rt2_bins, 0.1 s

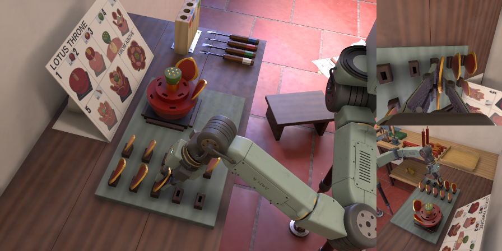R 648 303 98, 48 0 -88, 88 0 48, 7. Base. Camera 486 835 971, 13 -63 -76, -97 -26 5

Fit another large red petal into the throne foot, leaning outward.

0 130 125 145 128 128 134 255 128 128 128
